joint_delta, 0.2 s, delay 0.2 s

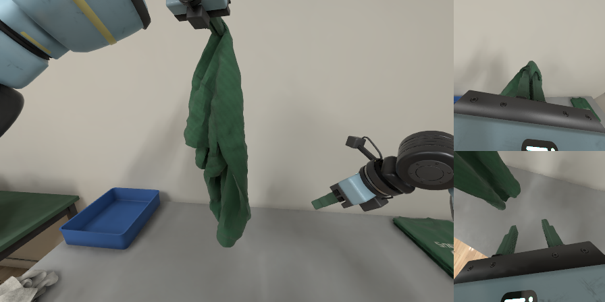R joints 95 54 -62 114 80 -77 24, 507 -198 411, 53 36 -76, 57 -82 1, 50. L joints 139 15 -76 60 -113 68 -141, 607 81 806, 95 -20 -26, -21 -98 0, 4. Torso joints 507. Base. Head 6 20. Camera 119 9 674, 93 9 -34, 10 -100 0

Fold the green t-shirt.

R491476485495482495521500 L494515493563495522546502 B500500500
